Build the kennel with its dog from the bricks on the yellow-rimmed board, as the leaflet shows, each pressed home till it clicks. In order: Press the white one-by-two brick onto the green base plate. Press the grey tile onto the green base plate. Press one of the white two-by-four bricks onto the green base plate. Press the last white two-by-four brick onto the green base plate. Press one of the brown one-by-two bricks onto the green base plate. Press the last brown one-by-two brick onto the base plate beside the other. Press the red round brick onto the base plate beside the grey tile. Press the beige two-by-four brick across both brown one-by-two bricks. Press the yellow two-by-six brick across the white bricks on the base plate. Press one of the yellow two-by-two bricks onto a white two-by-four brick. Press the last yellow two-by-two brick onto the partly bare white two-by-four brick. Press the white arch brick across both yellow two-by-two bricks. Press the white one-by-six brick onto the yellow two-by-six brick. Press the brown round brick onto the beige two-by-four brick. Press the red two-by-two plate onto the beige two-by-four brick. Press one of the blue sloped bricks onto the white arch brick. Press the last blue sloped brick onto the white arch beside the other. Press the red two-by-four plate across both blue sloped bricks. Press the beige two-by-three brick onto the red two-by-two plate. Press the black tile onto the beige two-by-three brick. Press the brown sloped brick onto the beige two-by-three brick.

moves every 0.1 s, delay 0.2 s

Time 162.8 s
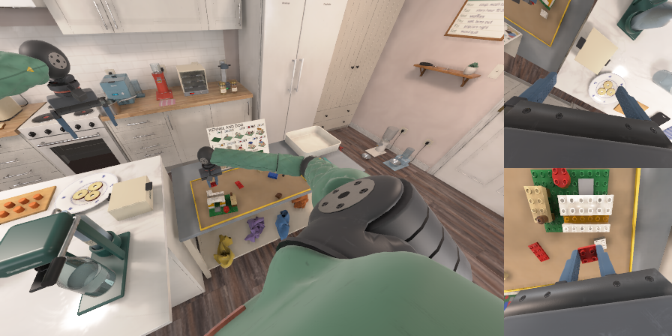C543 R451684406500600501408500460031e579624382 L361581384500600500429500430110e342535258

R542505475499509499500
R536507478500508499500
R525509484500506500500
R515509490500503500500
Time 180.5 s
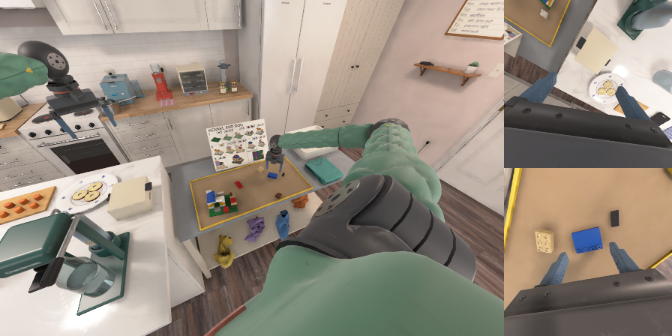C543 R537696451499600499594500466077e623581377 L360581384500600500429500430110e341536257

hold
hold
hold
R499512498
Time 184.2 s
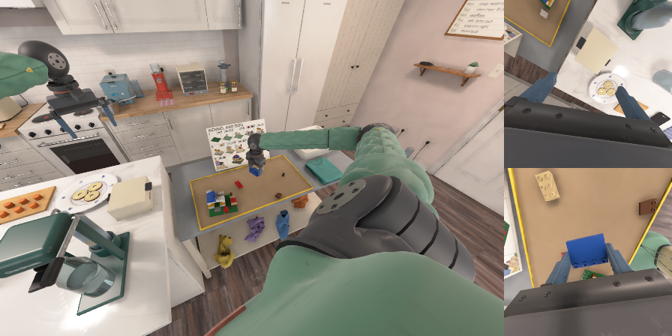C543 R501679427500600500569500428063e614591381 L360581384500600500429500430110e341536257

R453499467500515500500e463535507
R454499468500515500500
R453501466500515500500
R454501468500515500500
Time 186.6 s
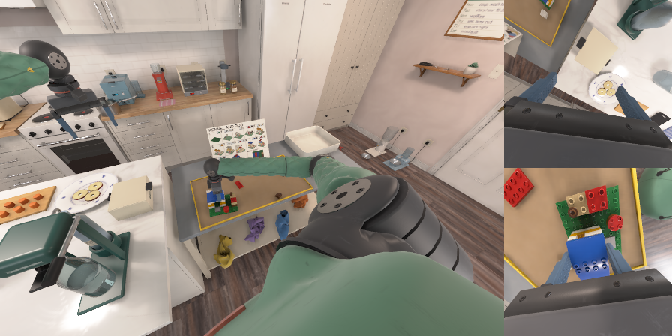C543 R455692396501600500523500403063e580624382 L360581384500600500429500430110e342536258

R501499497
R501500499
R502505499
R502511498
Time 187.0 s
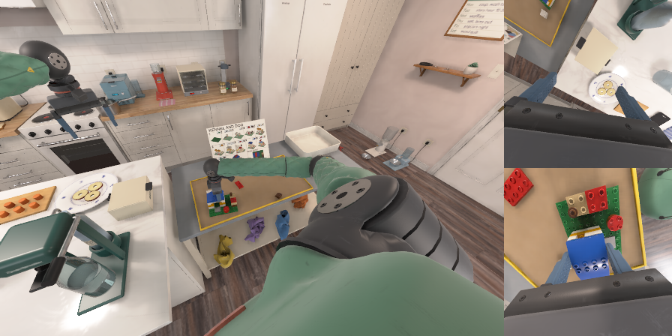C543 R455692396501600501523500403063e580624382 L360581384500600500429500430110e342536258

R503515498
R503516497
R502511498
R502506498
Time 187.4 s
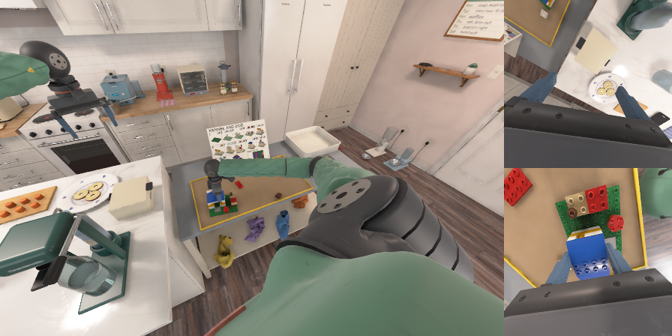C543 R455693397500600501523501403063e580625382 L360581385500600500429500430110e342536260

R502502499
R501500499
R501499499
hold
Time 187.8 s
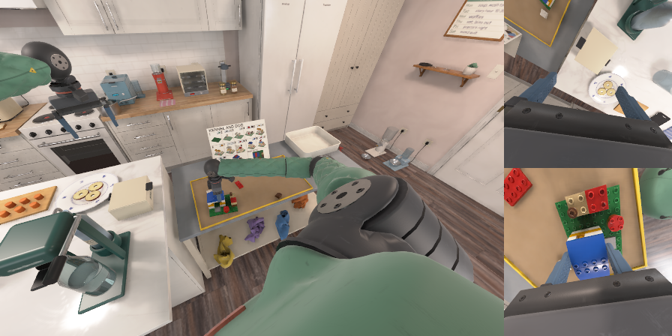C543 R455692396500600501523501403063e581624382 L360581385500600500429500430110e342536259

hold
hold
R502499499500501499510
R502499499500501499507
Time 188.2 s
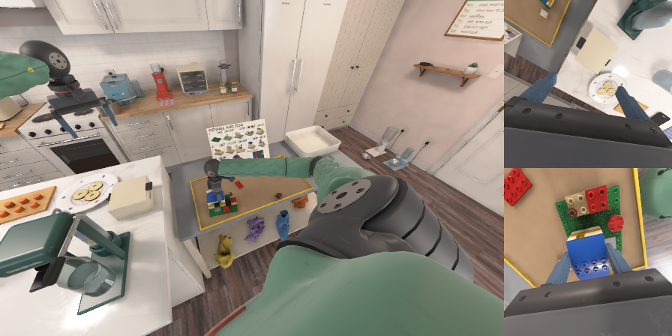C543 R455692396500600501523501403063e581624382 L360581384500600500429500430110e342536258

R501499499
hold
R500496499500500500500
R500486498
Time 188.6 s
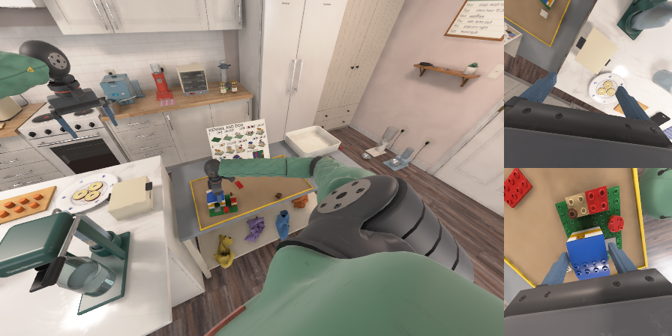C543 R456693396501600501523501403070e581624381 L361581384500600500429500430110e342536258

R502475500500499500500
R510470512500496500500
R519473525500493500500
R526482534500490500500
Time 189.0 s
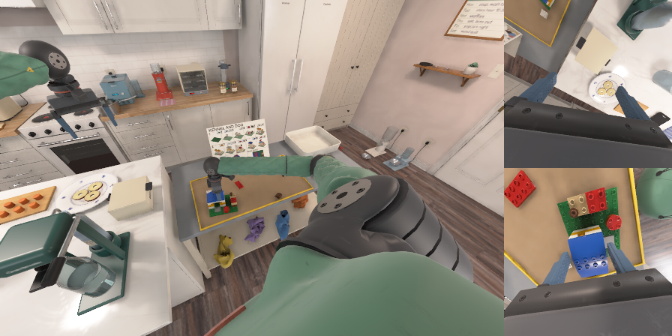C543 R456688396501600501523500403070e581622382 L360581384500600500429500430110e342536258

R529491539500489500503
R531497542500489500500
R530501541500488500504
R528508537500488500500
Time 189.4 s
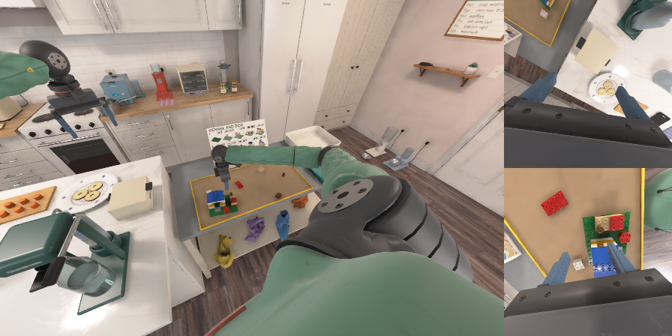C543 R465680410500600501536500407070e589613385 L361581384500600500429500430110e342536258

R526516534500489500500
R520526524500491500500
R511530513501493500500
R504527504
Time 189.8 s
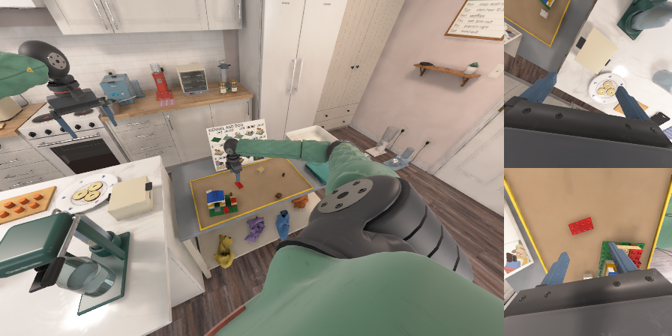C543 R477684427500600500551500414074e596607385 L360581384500600500429500430110e341536258

R501517500501499500503
R500509498
R500504498
R500501498
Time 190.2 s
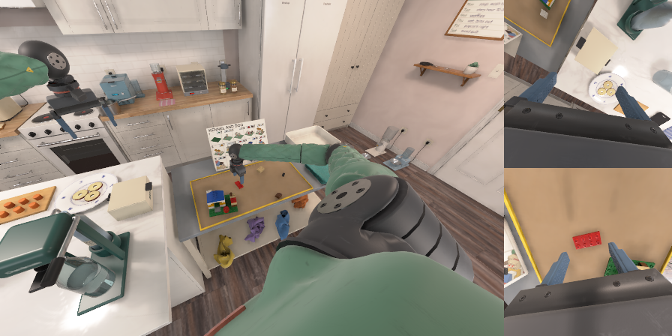C543 R480696430500600500557500418074e595610383 L360581384500600500429500430110e341536257

hold
hold
hold
hold
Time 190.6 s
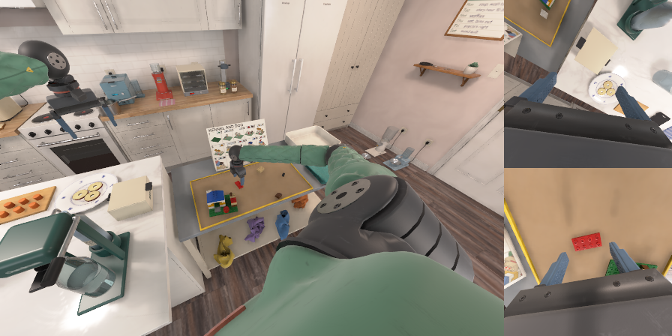C543 R480697430500600500557500418077e595611383 L360581384500600500429500430110e341536258

hold
R500511500
R500524500e485514500
R500526500
R501518501
R501510499
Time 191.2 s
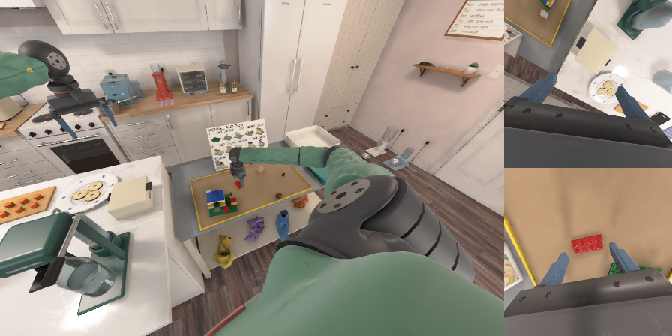C543 R480704431500600500557500418077e593613383 L360581384500600500429500430110e341536258

hold
hold
R500498499500500500460
R500498499500500500460
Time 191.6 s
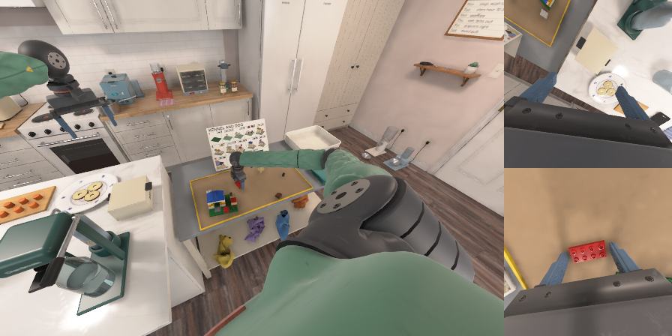C543 R480708431500600500557500418077e592615382 L360581384500600500429500430110e341535257

R500498499500500500460
R500498499500500500490
R500498499500500500490
R500498499500500500490
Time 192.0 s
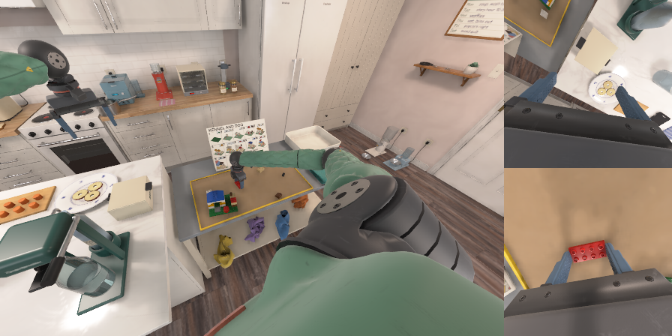C543 R480708431500600500557500418063e592615382 L360581384500600500429500430110e341536258

hold
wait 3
R500484498
R500468498500501500500
R498455496500503500500
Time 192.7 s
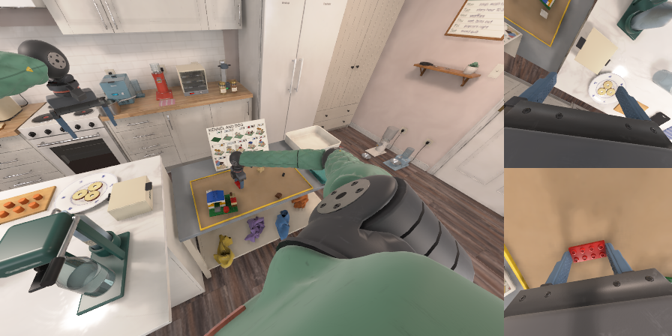C543 R480708431500600500557500418063e592614383 L360581384500600500429500430110e341535258

R494449491500506500500
R485450482500508500500
R478458473500509500500
R470470464500510500500
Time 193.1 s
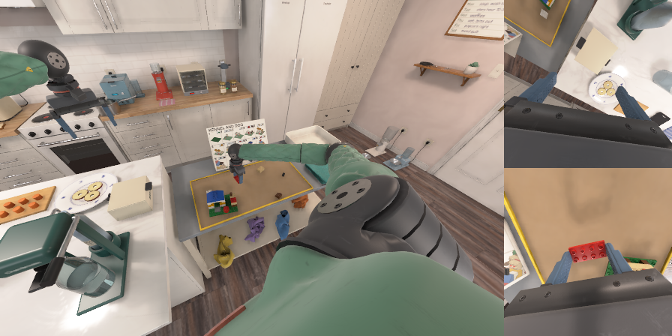C543 R478689429500600501552500414063e595608384 L360581384500600500429500430110e341535257

R467482460500509500500
R465493456499509500500
R465498456499510500500
R468503459500510500500
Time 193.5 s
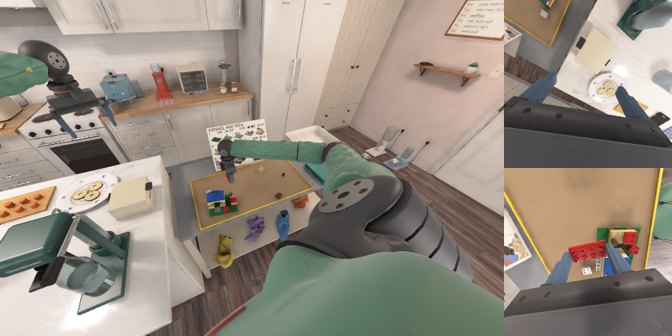C543 R466678414500600501539501408063e588613385 L360581384500600500429500430110e342536258

R470506462500509500500
R479509473500506500500e474518497
R487511483500504500500
R495508492
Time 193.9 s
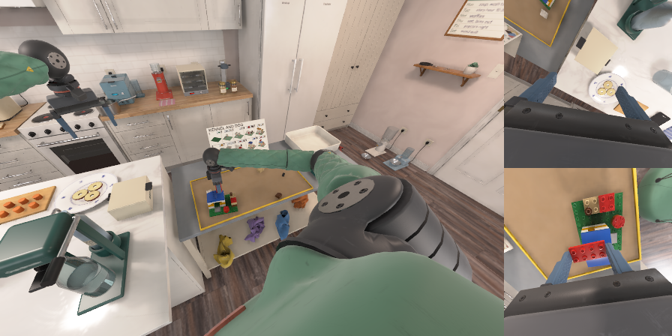C543 R453681397500600500526500404063e578621384 L360581384500600500429500430110e342535258

R498505495
R500501498
hold
hold
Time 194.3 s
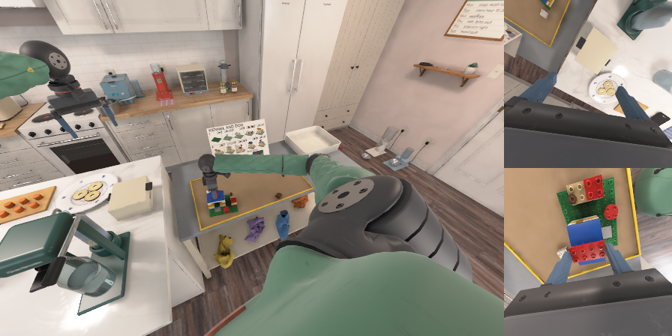C543 R451685395500600500524500403063e577623383 L361581384500600500429500430110e342536258

hold
R500501499
R500503499
R500504499
R500503499501501500500
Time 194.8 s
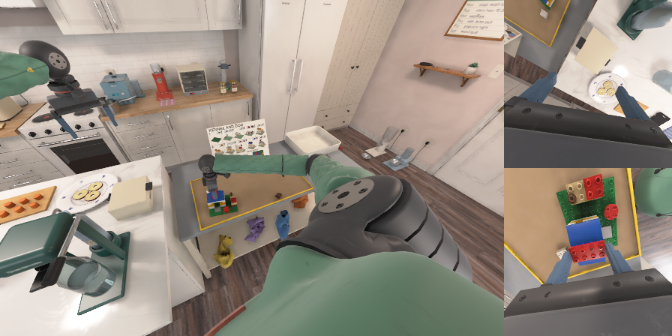C543 R450686395500600500524500403063e577624383 L361581384500600500429500430110e342536258

R499501500
hold
R499500498
R500500496
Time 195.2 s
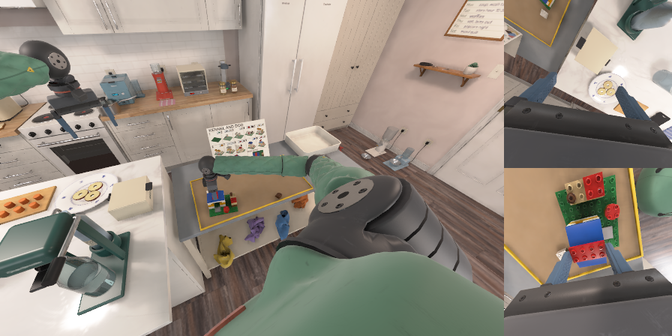C543 R450687395500600500523500403063e576624383 L361581384500600500429500430110e342536258

R502500498
R503501500
R502505500500500500500
R501510498
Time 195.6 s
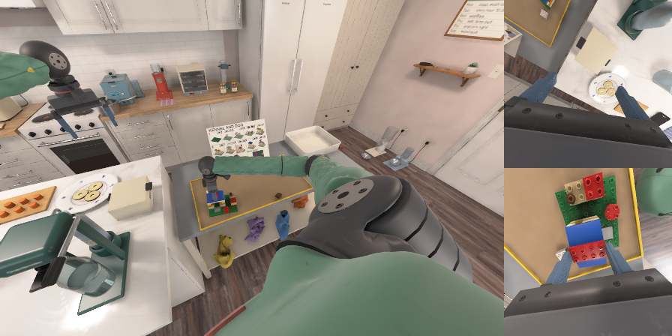C543 R450687395500600501523501403063e576624383 L360581384500600500429500430110e342536258

R501514498
R501514498
R502509498
R501505499
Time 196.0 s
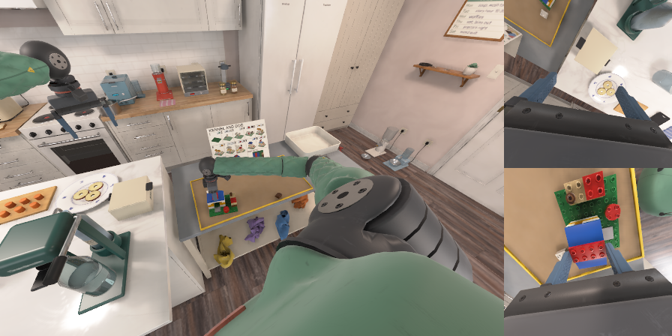C543 R450688395500600501523501403063e576625383 L361581385500600500429500430110e342536259

R501501499
R501499499
R501498499
hold
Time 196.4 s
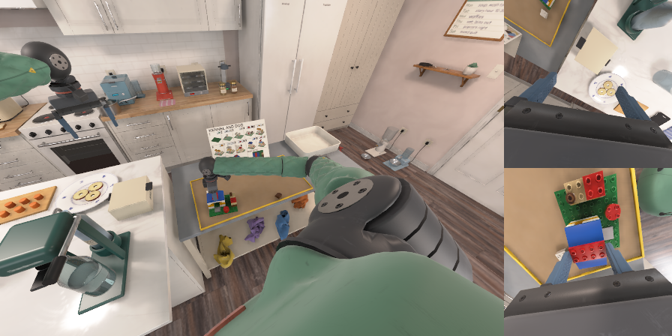C543 R450688395499600501523501403063e576625383 L360581385500600500429500430110e342536259

hold
hold
R501498499500500500510
R500498499500500500507
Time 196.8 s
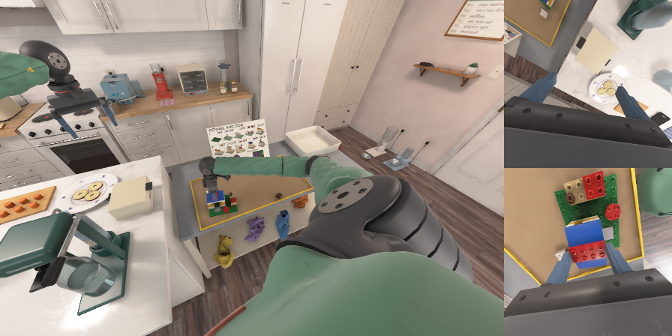C543 R450688395499600501523501403063e577625382 L361581384500600500429500430110e342536258

hold
hold
R501497499
R503487501500501499500
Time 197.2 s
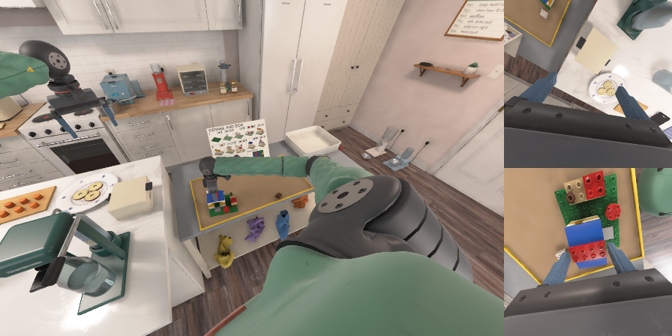C543 R450688395499600501523501403070e577625382 L361581384500600500429500430110e342536258

R507477506500503500500
R519477519500507500500
R531483530500511500497
R537490537500514500500
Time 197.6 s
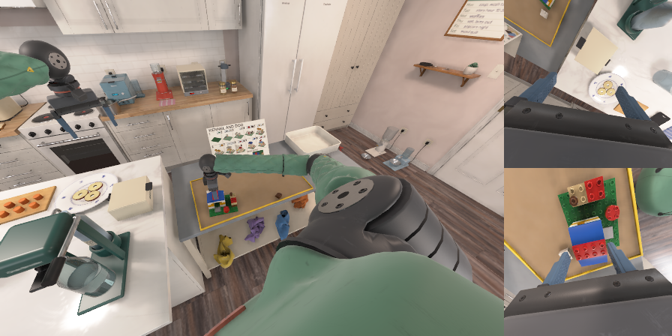C543 R453682397500600501520501402070e580621384 L361581384500600500429500430110e342536258

R538493538500516500500
R538496539500516500500
R537498538500516500495
R536498537500516500500
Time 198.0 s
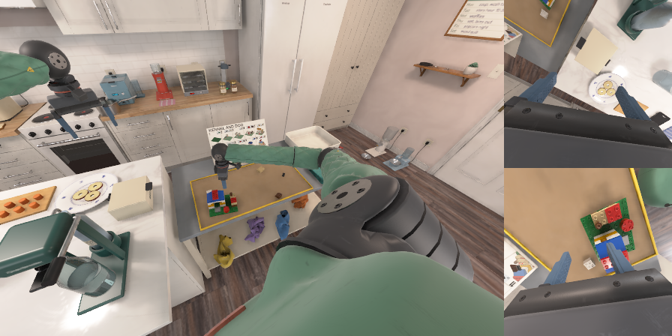C543 R466679411500600500502500400067e590615384 L361581384500600500429500430110e342536258

R537498537500516500500
R537498537501516499500
R537498538501516500500
R537499537500516500500e507491501
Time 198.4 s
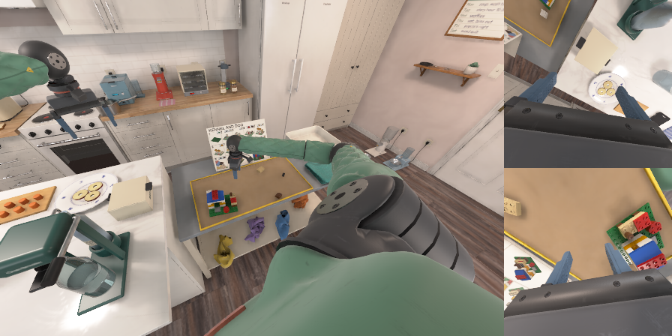C543 R482679428500600500479500402062e600608382 L360581384500600500429500430110e341536258

R538499538500516500497
R537500538500516500500
R538503538500517500497
R536509536501516500500
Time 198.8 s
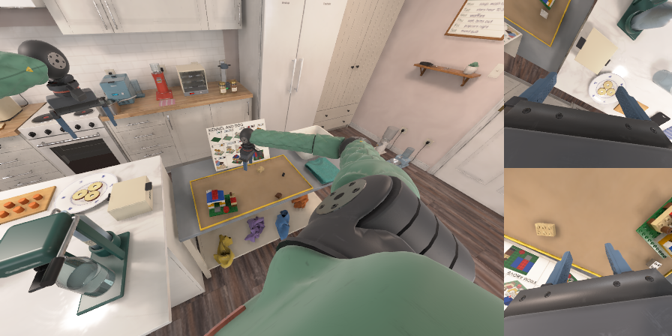C543 R497679444500600500456500410062e606601382 L360581384500600500429500430110e341536258

R533516533501514499500
R524525523501510499500
R515532513501507500500
R506529505
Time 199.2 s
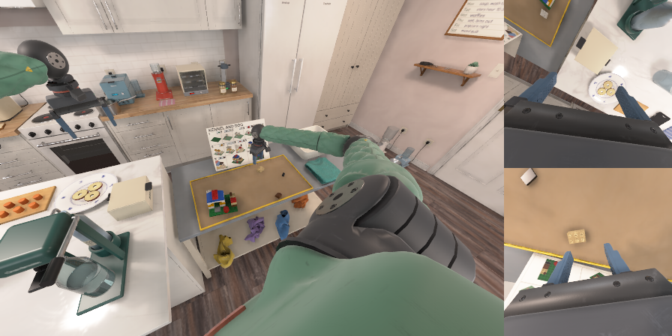C543 R514684462500600500435500424059e608601381 L360581384500600500429500430110e341536257

R502520500
R500512498
R500505498
R500499499500500500500
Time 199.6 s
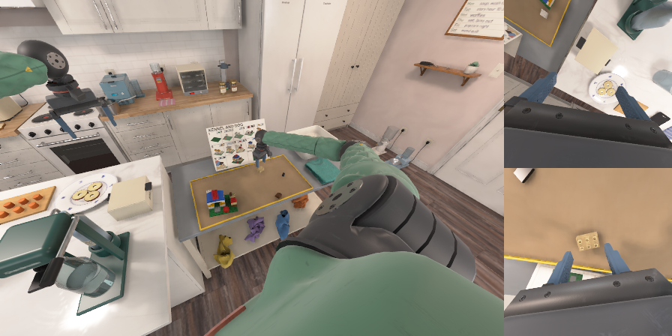C543 R516695464500600500432500427059e606605380 L360581384500600500429500430110e341536257

hold
hold
hold
R500512499
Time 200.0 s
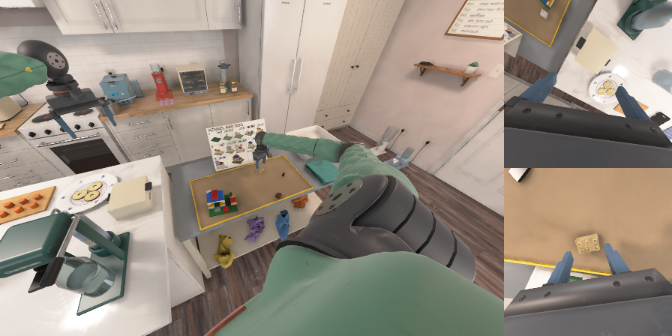C543 R516697465500600500432500427059e605606380 L360581384500600500429500430110e341536257

R500524499
R500527498
R500518499
R501509498
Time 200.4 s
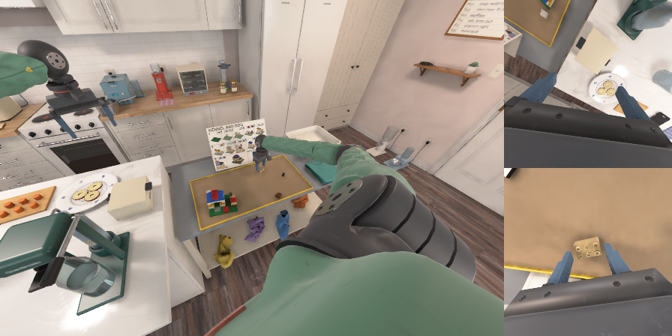C543 R516705465500600499432500427059e603610379 L360581384500600500429500430110e341536257

R501501498
hold
R500498499501501500460
R500498499500501500460
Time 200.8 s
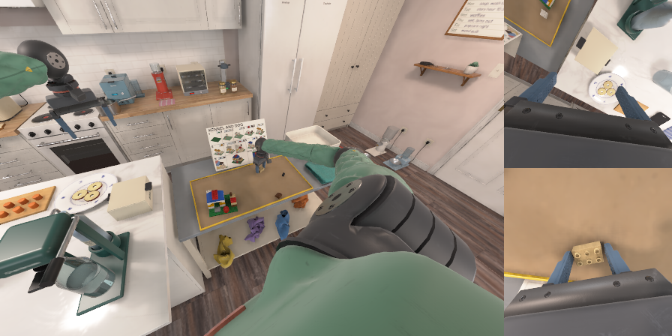C543 R516708464500600500432500427059e602612379 L360581384500600500429500430110e341536257

R500498499500500500460
R500498499500500500460
R500498498500500500490
R500498498500500500490
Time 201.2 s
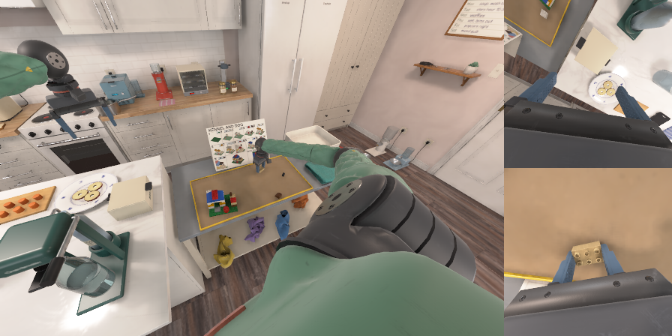C543 R516708465500600500431500427047e602612379 L360581384500600500429500430110e341536257

R501498499501500500490
hold
hold
hold
hold
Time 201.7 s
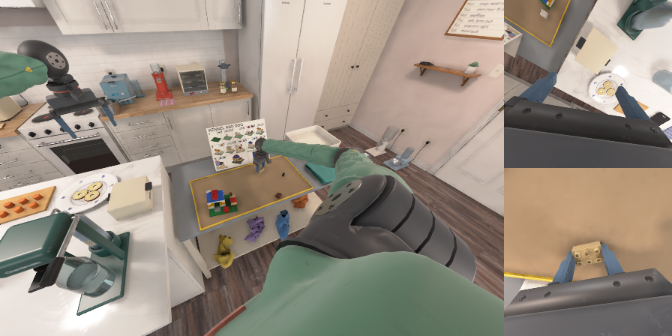C543 R516708465500600500431500427047e602612379 L360581384500600500429500430110e341536257

hold
R500484498500500500500
R500468498500499500500
R498454494500496500500e503483507
R494448488500492500500
R488451477500487500500
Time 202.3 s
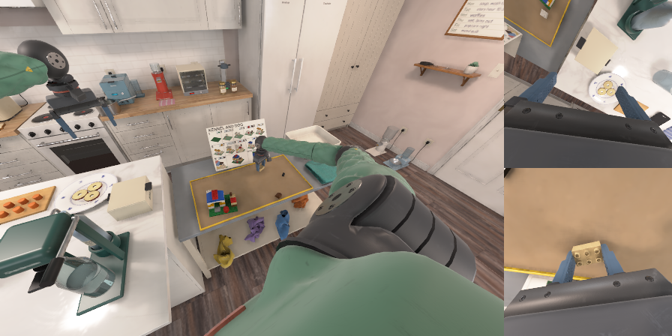C543 R516700464500600500432500426047e606606379 L360581384500600500429500430110e341535257

R482459466500484500500
R478470458499483500500
R476480455499483500500
R473487451499483500500
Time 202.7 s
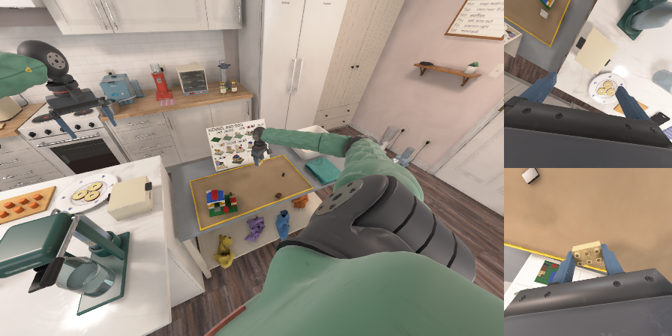C543 R510682454500600501448501415047e611597380 L360581384500600500429500430110e341536257

R473493449499483500500
R472497448500483500500
R473498450500483500500
R473498450499483500500
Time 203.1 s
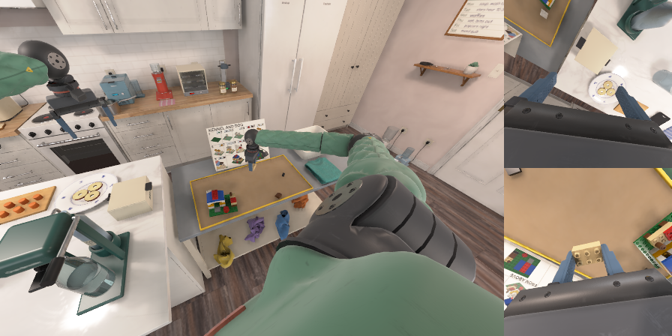C543 R500677436500600500468500405047e612596380 L360581384500600500429500430110e341536258

R473499450499483500500
R473501449500483500500
R473502451500483500500
R475504453500484500500
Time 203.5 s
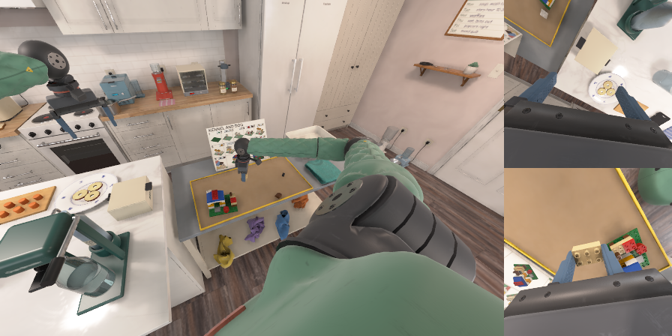C543 R489678415500600500493500400047e609601380 L360581384500600500429500430110e341536258

R478506458500485500500e480519502
R484508469500488500500
R489509479499493500500
R495507489499497501500
